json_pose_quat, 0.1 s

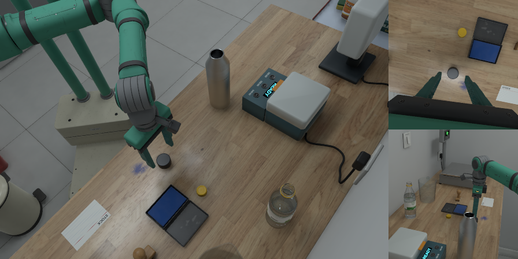R 299 481 73, 0 -1 -100, 76 -65 0, 74. Camera 734 633 862, -54 -5 -84, 8 99 -11
{"arm": {"position": [0.299, 0.481, 0.073], "rotation": [0.003, 0.909, 0.418, -0.002], "gripper": 0.074}}

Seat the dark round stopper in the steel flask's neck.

{"arm": {"position": [0.299, 0.481, 0.072], "rotation": [0.001, 0.909, 0.418, 0.002], "gripper": 0.070}}
